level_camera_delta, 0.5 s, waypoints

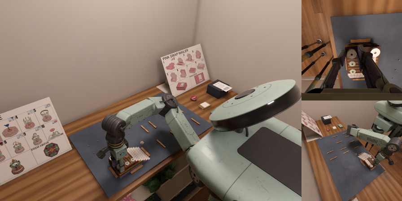R -136 778 560, 0 100 0, -59 0 81, 32. Base. Camera 1685, 0 60 80, 100 -1 0

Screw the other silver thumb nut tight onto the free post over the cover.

R500500500500382500500 B499500500
